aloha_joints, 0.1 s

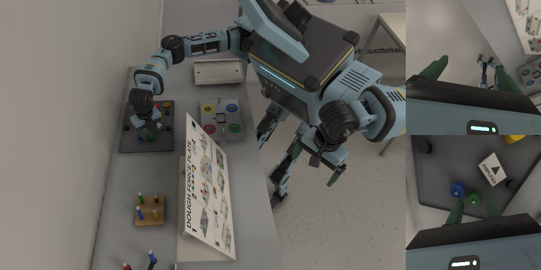R joints 116 34 -89 70 -91 89 -47, 625 -260 41, -1 1 -100, -99 13 1, 46. L joints 11 131 33 104 130 -89 32, 435 348 288, 0 0 -100, 0 -100 0, 110. Torso joints 388. Base. Camera 974 493 1006, -41 -48 -77, -75 66 -1
[0.184, 2.289, 0.581, 1.811, 2.266, -1.556, 0.559, 1.00, 2.025, 0.602, -1.559, 1.219, -1.586, 1.547, -0.822, 0.41, 0.388, 0.000, 0.000, 0.000]

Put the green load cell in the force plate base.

[0.185, 2.288, 0.582, 1.811, 2.267, -1.557, 0.559, 1.00, 2.012, 0.601, -1.575, 1.219, -1.589, 1.519, -0.821, 0.41, 0.387, 0.000, 0.000, 0.000]
